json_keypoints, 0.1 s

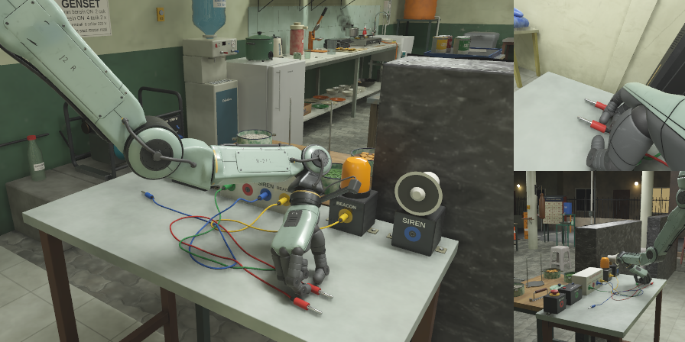R 420 -388 0, -7 -34 -94, -100 6 5, 12, tips 22 35 128, 23 78 130, 8 52 89, -13 48 80. Base. Camera -248 -730 524, 76 54 -35, 58 -82 0
{"arm": {"points": [428.1, -347.3, 112.6, 436.0, -388.9, -0.8, 404.4, -387.2, 0.8], "thumb": [21.7, 34.5, 128.4], "index": [23.2, 78.4, 130.3], "middle": [8.4, 52.4, 89.0], "ring": [-13.3, 48.4, 79.5]}, "base": [0.0, 0.0, 0.000]}

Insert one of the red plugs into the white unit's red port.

{"arm": {"points": [425.4, -347.6, 108.7, 438.3, -389.3, -4.2, 406.5, -387.5, -4.0], "thumb": [21.3, 34.5, 128.0], "index": [22.7, 78.5, 130.1], "middle": [8.4, 52.8, 88.6], "ring": [-13.3, 48.4, 79.6]}, "base": [0.1, 0.0, 0.000]}
